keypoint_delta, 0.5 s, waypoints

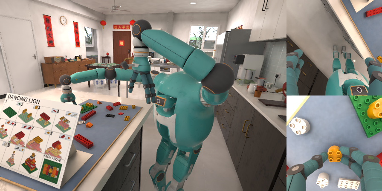R -494 457 953, 0 100 1, 84 -1 54, 22, tips 0 -21 145, 12 19 146, -12 19 146. L -7 180 572, 0 100 0, -57 0 82, 126, tips 0 75 145, 12 -74 147, -12 -74 147. Base. Camera 502, 1 31 95, 100 -4 0

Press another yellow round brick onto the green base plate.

R500472568516500505483500500t500520492i500486495m500483494 L500500500 B500500500
